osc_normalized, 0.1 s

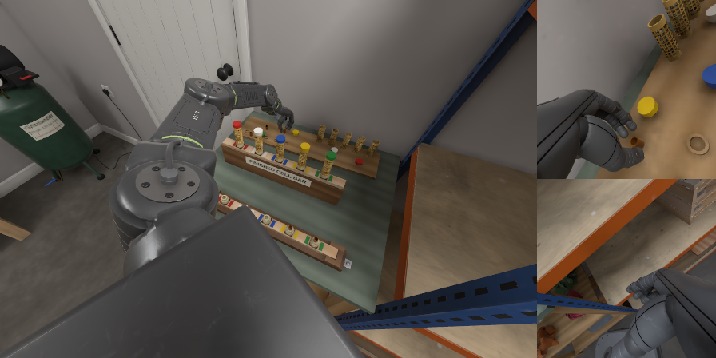R 264 -329 105, -14 87 -48, 76 -21 -62, 81, tips 13 -10 103, 18 89 104, 3 90 105, -11 90 102, -24 88 86. L 563 574 37, 0 0 -100, -100 0 0, 20, tips 13 -23 105, 20 -56 106, 5 -56 105, -9 -34 55, -18 -33 50. Base. Head 53 53. Camera 97 60 593, 36 49 -80, 80 -60 0

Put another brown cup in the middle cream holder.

[0.000, 0.000, 0.000, 0.000, 0.000, 0.000, -1.00, 0.000, 0.000, 0.000, 0.000, 0.000, 0.000, 0.000, 0.000, 0.000, 0.000, 0.000, 0.000, 0.000, 0.000, 0.000, 0.002, 0.004, -0.004, 0.000, 0.000, 0.000, 0.50, 0.000, 0.000, 0.000, 0.000, 0.000, 0.000, 0.000, 0.000, 0.000, 0.000, 0.000, 0.000, 0.000, 0.000, 0.000, 0.000, 0.000, 0.000, 0.000, 0.000]
